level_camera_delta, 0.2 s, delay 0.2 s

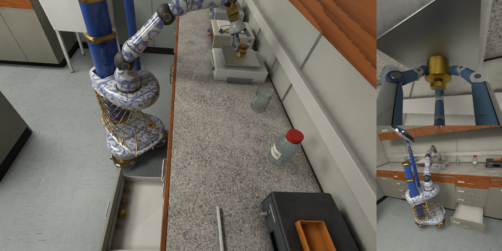R 348 532 1072, 46 86 -21, 75 -25 61, 45, tips 0 -33 146, 26 16 146, -24 14 146. Camera 1402, 6 75 66, 100 -8 0

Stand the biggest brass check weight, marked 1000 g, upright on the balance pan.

R499507500500500500485t500527489i465480477m533483478
